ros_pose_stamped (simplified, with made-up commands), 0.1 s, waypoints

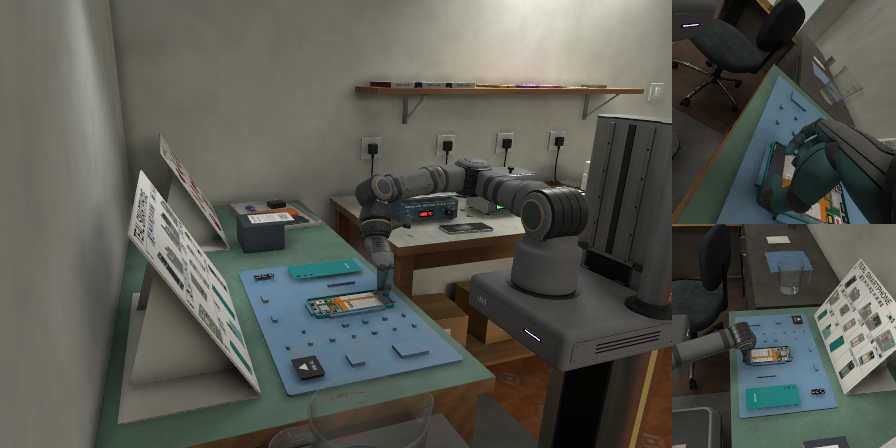R 403 -73 23, 0 1 -100, 29 96 1, 18, tips 14 18 90, 14 61 92, 5 37 62. Base. Camera 804 749 452, -32 -90 -30, -94 33 1
pose: {position: {x: 0.4026, y: -0.0727, z: 0.0229}, orientation: {x: -0.147, y: -0.989, z: -0.005, w: 0.000}}
gripper: {position: 0.0180}
thumb: {thumb_x: 0.0139, thumb_y: 0.0181, thumb_z: 0.0902}
index: {index_x: 0.0137, index_y: 0.0607, index_z: 0.0918}
middle: {middle_x: 0.0054, middle_y: 0.0367, middle_z: 0.0624}
base: {forward: 0.0000, left: 0.0000, turn_left: 0.000}

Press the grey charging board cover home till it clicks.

pose: {position: {x: 0.4046, y: -0.0714, z: 0.0170}, orientation: {x: -0.048, y: -0.999, z: -0.010, w: 0.003}}
gripper: {position: 0.0170}
thumb: {thumb_x: 0.0137, thumb_y: 0.0177, thumb_z: 0.0905}
index: {index_x: 0.0136, index_y: 0.0607, index_z: 0.0918}
middle: {middle_x: 0.0054, middle_y: 0.0366, middle_z: 0.0622}
base: {forward: 0.0003, left: -0.0002, turn_left: 0.001}
